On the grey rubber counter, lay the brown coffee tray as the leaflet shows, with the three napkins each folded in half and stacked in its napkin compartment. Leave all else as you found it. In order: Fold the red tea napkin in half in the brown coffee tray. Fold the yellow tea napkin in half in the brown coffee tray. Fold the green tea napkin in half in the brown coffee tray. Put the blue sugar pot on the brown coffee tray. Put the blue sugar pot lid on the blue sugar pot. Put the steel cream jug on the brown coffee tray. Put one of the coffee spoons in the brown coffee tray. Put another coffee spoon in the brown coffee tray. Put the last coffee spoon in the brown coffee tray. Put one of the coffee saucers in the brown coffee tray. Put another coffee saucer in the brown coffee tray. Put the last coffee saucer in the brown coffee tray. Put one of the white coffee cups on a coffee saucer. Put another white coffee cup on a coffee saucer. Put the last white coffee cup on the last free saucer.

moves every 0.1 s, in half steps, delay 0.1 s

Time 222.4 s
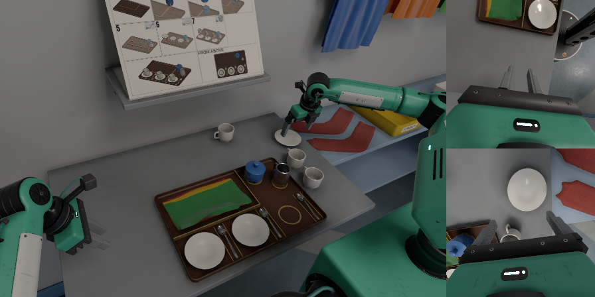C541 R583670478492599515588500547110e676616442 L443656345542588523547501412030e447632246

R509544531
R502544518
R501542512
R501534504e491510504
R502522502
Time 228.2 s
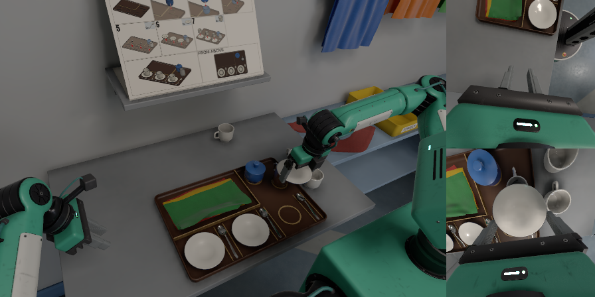C541 R571665412492598516588499547109e659603442 L443656345542588523547501412030e447632246

R495508433
R499514441498500502500
R502526446
R504538454
R504544470
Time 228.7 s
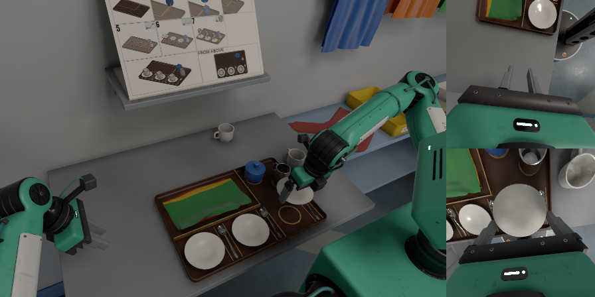C541 R569669395492598515588500547109e647601442 L443656345542588523547501412030e447632246

R503544485e479518505
R503540495500500500500
R504538499
R502530500
R502520498
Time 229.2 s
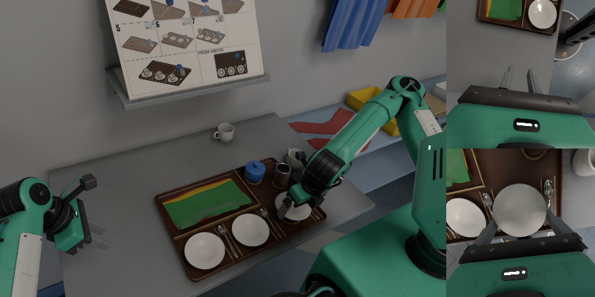C541 R570681391492599515588500547109e641606443 L443656345542588523547501412030e447631246

R502510498
hold
hold
hold
R502502502
R502508502
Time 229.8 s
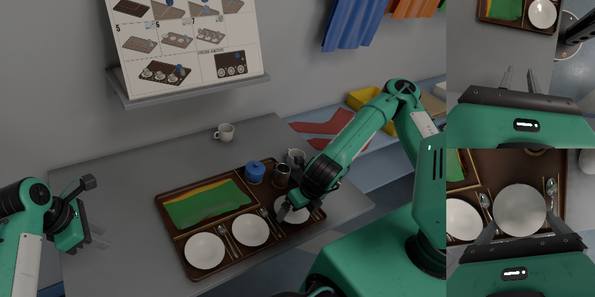C541 R569684391492599515588500547109e640608443 L443656345542588523547501412030e447631246

R504512499
R504512499
R502510500
R502510500
hold
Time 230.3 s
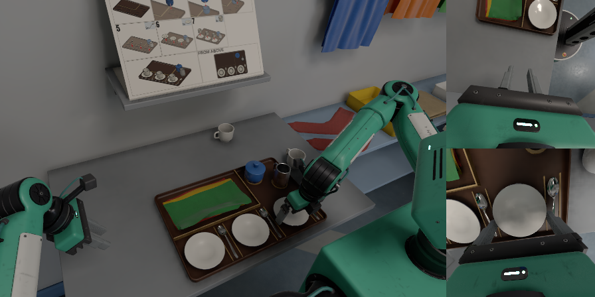C541 R569687391492599515588500547109e640610444 L443656345542588523547501412030e447631246

hold
hold
R502500500500500500510
hold
hold
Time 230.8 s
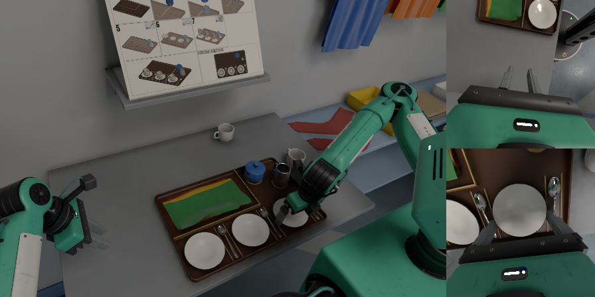C541 R569688391492599515588500547110e639611444 L443656345542588523547501412030e447631246

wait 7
R503500497
R505498495
R506496492
R505490495
R503482495
R503474497
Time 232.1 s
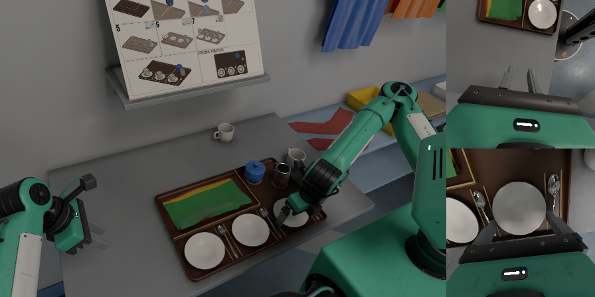C541 R570687390492599515588500547110e639611444 L443656345542588523547501412030e447631246

R503474497
R502478500
R502486500
hold
hold
